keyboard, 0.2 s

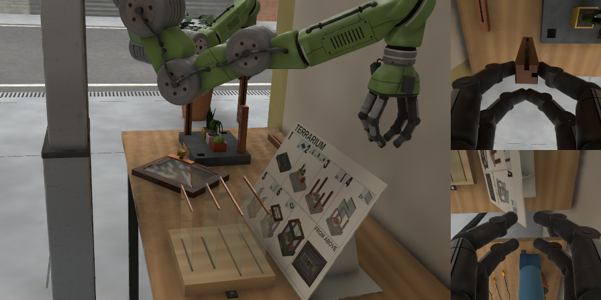R 339 320 957, 0 100 0, 97 0 24, 17, tips 19 -17 147, 18 17 147, -18 17 147, -18 -17 146. L 91 419 1907, 1 100 0, -97 1 -26, 17, tips 18 17 146, 18 -16 146, -18 -4 145, -18 5 145. Base. Camera 672, 2 36 93, 100 -6 0

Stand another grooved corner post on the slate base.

R> a1 s1 L> a35 r5 s19 x15
